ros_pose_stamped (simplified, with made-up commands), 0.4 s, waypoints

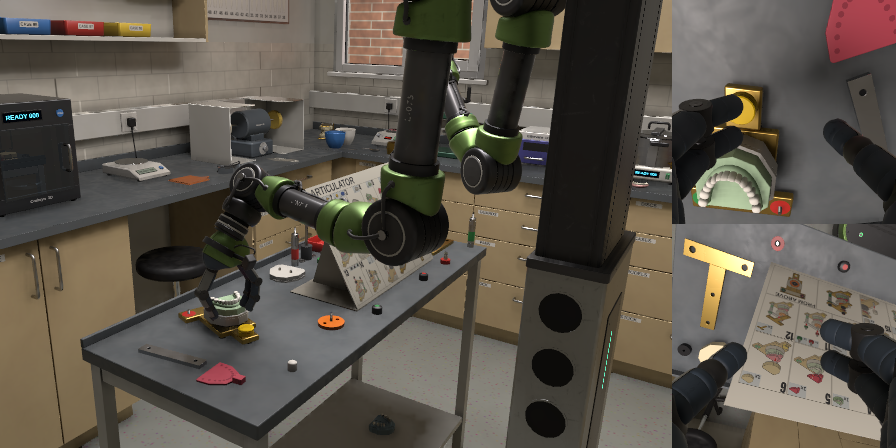R 380 -462 335, 0 0 -100, -41 91 0, 48, tips 0 -34 146, 12 32 147, -12 32 147. L 460 223 96, -1 -4 -100, 31 95 -5, 53, tips 0 35 145, 12 -35 147, -12 -35 147. Base. Camera -286 1003 590, 52 -80 -29, -83 -55 2
right_pose: {position: {x: 0.3801, y: -0.4624, z: 0.3348}, orientation: {x: -0.208, y: 0.978, z: 0.001, w: 0.000}}
right_gripper: {position: 0.0485}
right_thumb: {thumb_x: 0.0000, thumb_y: -0.0337, thumb_z: 0.1456}
right_index: {index_x: 0.0115, index_y: 0.0319, index_z: 0.1466}
right_middle: {middle_x: -0.0115, middle_y: 0.0319, middle_z: 0.1466}
left_pose: {position: {x: 0.4600, y: 0.2230, z: 0.0963}, orientation: {x: -0.157, y: -0.987, z: 0.023, w: 0.002}}
left_gripper: {position: 0.0530}
left_thumb: {thumb_x: 0.0000, thumb_y: 0.0352, thumb_z: 0.1453}
left_index: {index_x: 0.0115, index_y: -0.0348, index_z: 0.1467}
left_middle: {middle_x: -0.0115, middle_y: -0.0349, middle_z: 0.1467}
base: {forward: 0.0000, left: 0.0000, turn_left: 0.000}

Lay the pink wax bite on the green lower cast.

right_pose: {position: {x: 0.3808, y: -0.4625, z: 0.3346}, orientation: {x: -0.208, y: 0.978, z: 0.001, w: 0.000}}
right_gripper: {position: 0.0488}
right_thumb: {thumb_x: 0.0000, thumb_y: -0.0331, thumb_z: 0.1460}
right_index: {index_x: 0.0115, index_y: 0.0310, index_z: 0.1463}
right_middle: {middle_x: -0.0115, middle_y: 0.0310, middle_z: 0.1463}
left_pose: {position: {x: 0.3785, y: 0.2939, z: 0.0630}, orientation: {x: -0.148, y: -0.989, z: 0.014, w: 0.002}}
left_gripper: {position: 0.0486}
left_thumb: {thumb_x: 0.0000, thumb_y: 0.0317, thumb_z: 0.1448}
left_index: {index_x: 0.0115, index_y: -0.0318, index_z: 0.1462}
left_middle: {middle_x: -0.0115, middle_y: -0.0319, middle_z: 0.1462}
base: {forward: -0.0003, left: -0.0006, turn_left: 0.000}
